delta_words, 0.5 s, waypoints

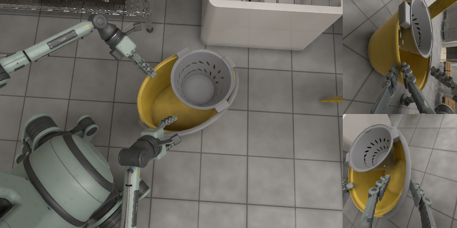R 8 917 136, 42 80 42, 12 41 -90, 56. L -76 944 346, 62 65 -44, 49 -76 -42, 11. Camera 1209, 0 98 20, 100 0 0

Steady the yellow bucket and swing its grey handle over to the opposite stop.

R left 23 up 46 away 30 tipnear 13 ccw 6 tipright 14 close 27 L right 1 near 1 tipaway 0 close 3
